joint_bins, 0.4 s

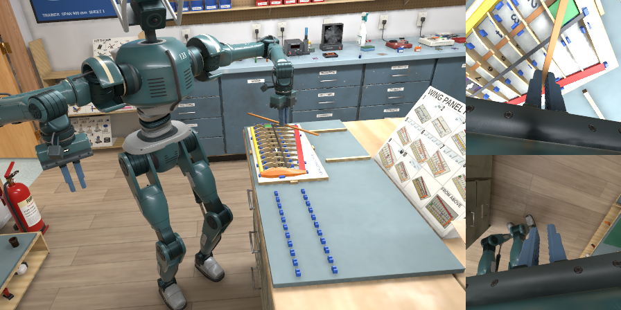R joints 68 92 -56 114 -84 100 32, 340 -442 195, 1 0 -100, -16 -99 -1, 14. L joints 75 84 -82 125 -95 85 43, 341 352 94, 2 -1 -100, -2 100 -1, 7. Torso joints 422. Base. Camera 1118 -589 637, -66 56 -49, 67 74 -6

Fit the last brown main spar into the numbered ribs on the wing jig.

128 128 128 128 128 128 128 33 149 95 108 128 127 132 103 0 128 128 128 128
